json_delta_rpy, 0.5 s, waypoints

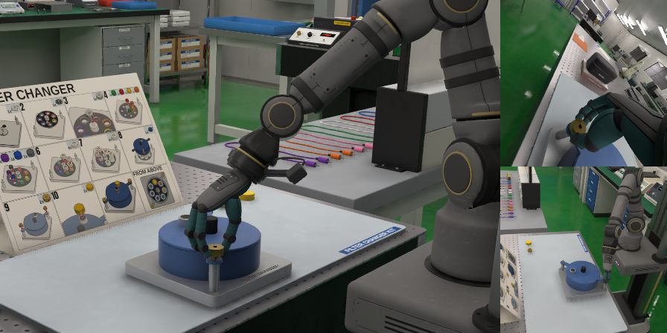R 336 297 102, 1 -1 -100, 44 90 0, 18, tips 11 23 104, 21 54 105, 6 54 105. Base. Camera -423 1173 537, 60 -76 -26, -77 -63 4

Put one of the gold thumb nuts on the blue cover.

{"arm": {"position": {"x": 0.0, "y": 0.3, "z": 0.1}, "rotation": {"roll": 0.2, "pitch": 0.1, "yaw": -28.3}, "grip": 0.04, "thumb": {"thumb_x": 3.2, "thumb_y": 16.9, "thumb_z": -5.0}, "index": {"index_x": -1.8, "index_y": -8.4, "index_z": -2.6}, "middle": {"middle_x": -0.5, "middle_y": -7.9, "middle_z": -2.9}}, "base": {"forward": 0.0, "left": -0.2, "turn_left": 0.0}}
